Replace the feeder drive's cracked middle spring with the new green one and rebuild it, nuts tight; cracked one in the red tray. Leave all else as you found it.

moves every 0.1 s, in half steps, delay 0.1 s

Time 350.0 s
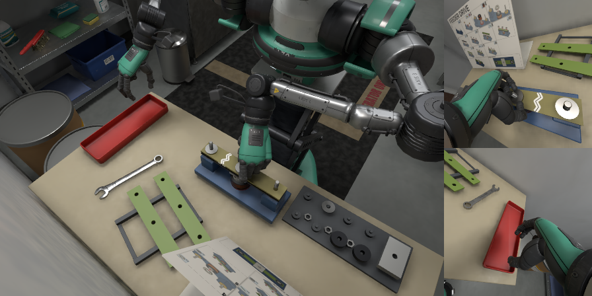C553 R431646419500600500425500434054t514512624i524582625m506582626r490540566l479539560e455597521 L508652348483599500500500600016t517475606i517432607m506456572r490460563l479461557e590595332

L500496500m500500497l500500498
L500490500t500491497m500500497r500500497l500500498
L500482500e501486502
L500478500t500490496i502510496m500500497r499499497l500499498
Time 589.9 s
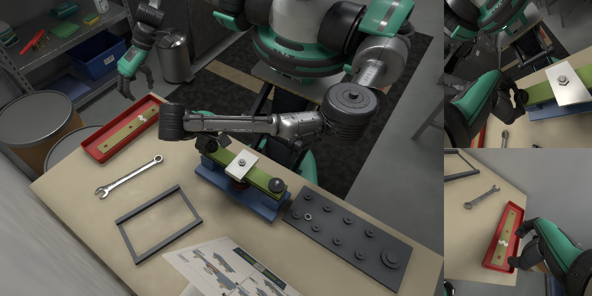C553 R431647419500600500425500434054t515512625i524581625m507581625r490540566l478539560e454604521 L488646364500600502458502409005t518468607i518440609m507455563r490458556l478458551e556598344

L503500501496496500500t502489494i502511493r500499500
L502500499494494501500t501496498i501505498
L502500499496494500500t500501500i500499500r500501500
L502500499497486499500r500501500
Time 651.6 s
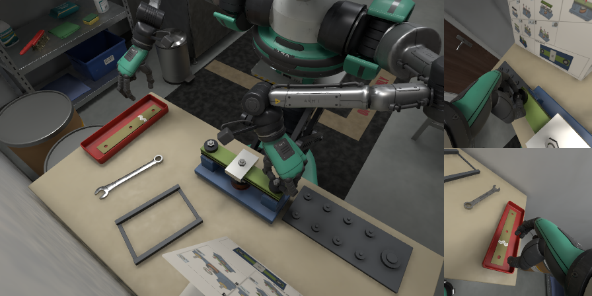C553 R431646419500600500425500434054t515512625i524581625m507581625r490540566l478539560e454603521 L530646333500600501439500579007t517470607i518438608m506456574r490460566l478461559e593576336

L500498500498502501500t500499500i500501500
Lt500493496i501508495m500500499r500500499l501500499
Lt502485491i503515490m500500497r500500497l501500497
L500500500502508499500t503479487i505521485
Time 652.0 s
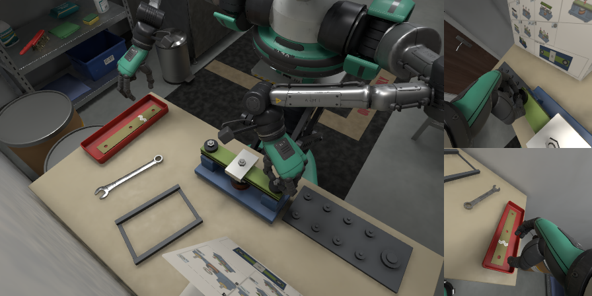C553 R431646419500600500425500434054t515512625i524581625m507581625r490540566l478539560e454603521 L530646333500600500440500580005t517468606i518440608m506456574r490460565l479461559e593576336

L500500500502544499500m500500497r500500497e534490502
L499500498500584500500t502478488i505522485m500500497r500500497l500500498
L498500496501606502500m500500497l500500498
L498500496501610502500m500500497r500500497l500499498e609516510
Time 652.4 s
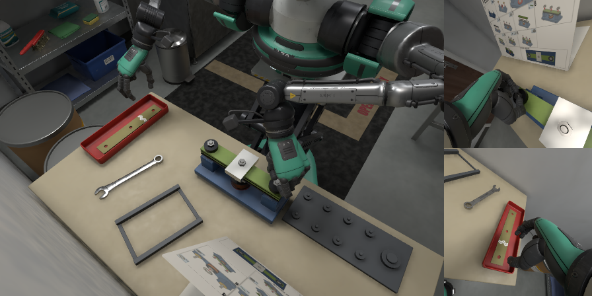C553 R431646419500600500425500434054t515512625i524581625m507581625r490540566l478539560e454603521 L530646333500600501486499599004t519467606i518440608m506456569r490460561l479460555e605576336

L498500496500610500500
L496500497500610500500m500500497r500499497l500499498
L497500499500608500500
L497500499500606500500t501478487i505522484m500500497r500499498l500499498e583542530
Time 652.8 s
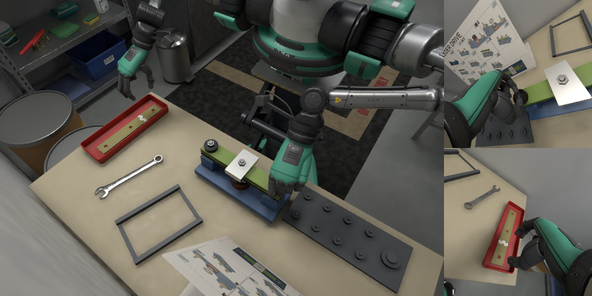C553 R431646419500600500425500434054t515512625i524581625m507581625r490540566l478539560e454603521 L529646333500600500552499585004t519468607i518440609m506456566r490459559l478459553e623581339

L497500499500600500500
L497500499501594502500m500499498r500499498l500499498
L497500499501590502500
L498500501500588500500
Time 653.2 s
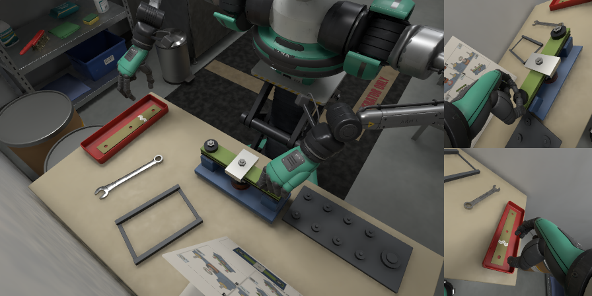C553 R431646419500600500425500434054t515512625i524581625m507581625r490540566l478539560e454604521 L529646332500600500597500523005t519468607i518440609m506455563r490458556l478458551e636589344

Re502500499 L498500501500588500500r499499499e480516485
Re502500499 L496500502500596500500e464524475
L498500501500606500500
L499500503500612500500
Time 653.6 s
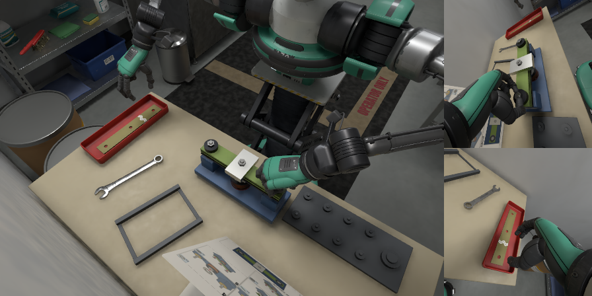C553 R431646419500600500425500434054t515512625i524581625m507581625r490540566l478539560e454604521 L529646333500600500594500466005t519468607i518440609m506455563r490458556l478458551e632591341

L497500504500612500500
L499500503500612500500e406500469
L499500503500610500500
L499500503499596498500
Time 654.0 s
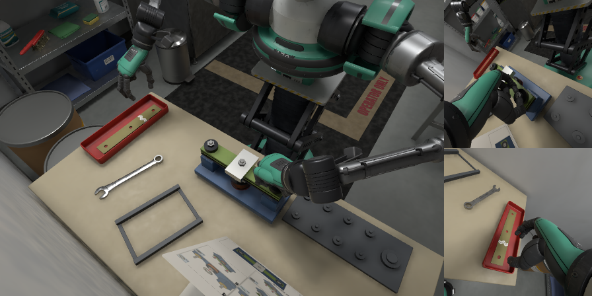C553 R431646419500600500425500434054t515512625i524581625m507581625r490540566l478539560e454603521 L528646333499600500533500406004t520467607i518440609m506455563r490458556l478458550e611593334

L499500503499578498500e429498490
L499500503499564498500e440488495
L501500502499558498500
L500500500499558498500t499479487i505523483r500499500e449488500
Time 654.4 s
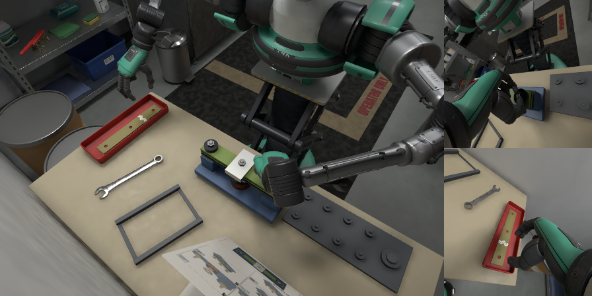C553 R431646419500600500425500434054t515512625i524581625m507581625r490540566l478539560e454603521 L528646333499600500489500401004t520467607i518440609m506455563r490458556l478458550e602592332

L500500500499556498500
L500500500499536498500
L498500501498516496500
hold
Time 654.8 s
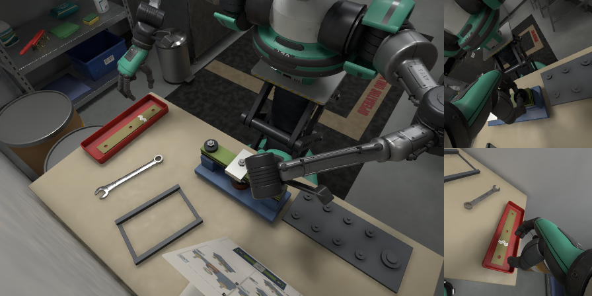C553 R431646419500600500425500434054t515512625i524581625m507581625r490540566l478539560e454603521 L528646334499600501459500409004t520467607i518440609m506455563r490457556l478458550e594591332

hold
L500500500500500500500
hold
hold
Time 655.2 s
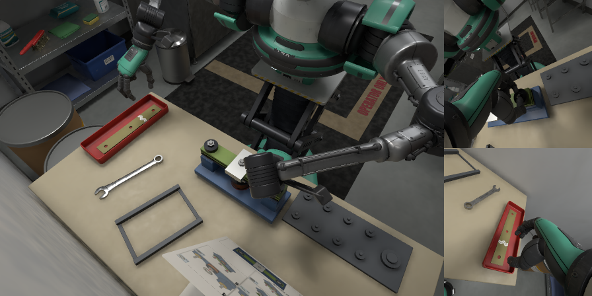C553 R431646419500600500425500434054t515512625i524581625m507581625r490540566l478539560e454603521 L528646334499600501459500409004t520467607i518440609m506455563r490457556l478458550e594591332

hold
L500500500500500500500
hold
Lt498479486i505523482
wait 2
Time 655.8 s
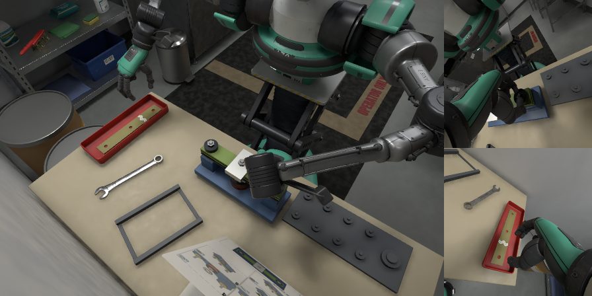C553 R431646419500600500425500434054t515512625i524581625m507581625r490540566l478539560e454603521 L528646334499600501459500409005t520467607i518440609m506455563r490457556l478458550e594591332

L498500501499498498500t498489494i502513492
Lt501500500i500501500
L497500499497496499500t501501500i500499500
L497500499497486499500t501502500i500498500
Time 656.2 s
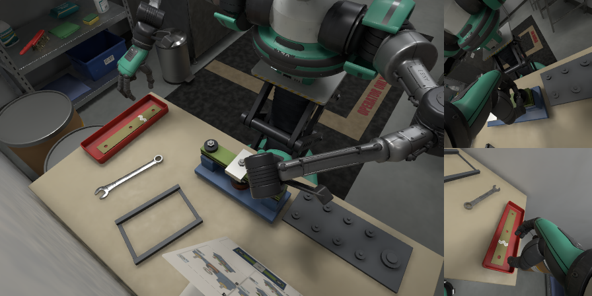C553 R431646419500600500425500434054t515512625i524581625m507581625r490540566l478539560e454603521 L528646334499600501460500408005t519468607i518440609m506455563r490457556l478458550e594591332

L499500498500450500500t500503500i500498500
L499500498500410500500t500503501i500497500e567500501
L503500496500388500500t498507500i499491499m500501504r500502504l500501503
L503500496500384500500t498505499i499490499m500501507r500501504
